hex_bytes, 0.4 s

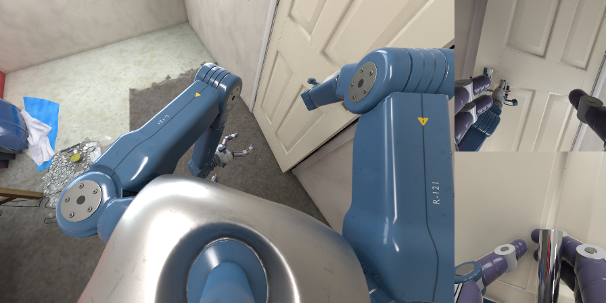R 477 487 536, 73 28 63, 10 -95 30, 4, tips 0 -11 145, 12 9 147, -12 10 146. L 68 613 310, 78 19 60, -63 21 75, 82, tips 0 50 145, 12 -49 146, -12 -48 147. Camera 1485, -1 92 39, 100 1 0

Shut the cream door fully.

6FE67D9758396CD66FFFF80080A7F38007F57FC8007FC7F78008008008008008005AC800800800800800800800800800
